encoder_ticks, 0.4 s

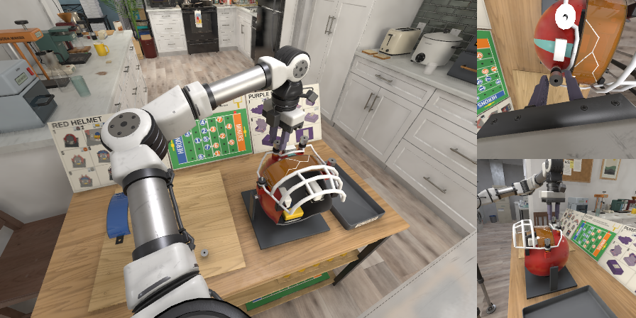R joints -7 103 78 94 76 100 -10, 625 -346 323, 0 0 -100, -98 -18 0, 32. Torso joints 683. Base. Head -25 43. Camera 245 -36 700, 66 -31 -68, -43 -90 0
1972,3225,2940,3117,2908,3189,1931,32,683,0,0,2048,1759,2537

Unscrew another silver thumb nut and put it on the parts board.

1969,3228,2943,3120,2905,3185,2557,32,683,0,0,2048,1757,2537
